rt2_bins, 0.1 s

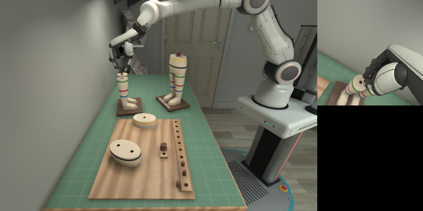R 765 -338 247, 7 -3 -100, 90 -44 8, 0, tips 22 57 176, 34 74 178, 8 77 178, -15 61 79, -31 60 72. Base. Camera 910 464 492, -34 -79 -50, -92 39 1

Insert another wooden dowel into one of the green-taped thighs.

0 129 129 126 128 128 128 255 128 128 128 128 128 128 128 128 128 128 128 128 128 128 128 128 128 128
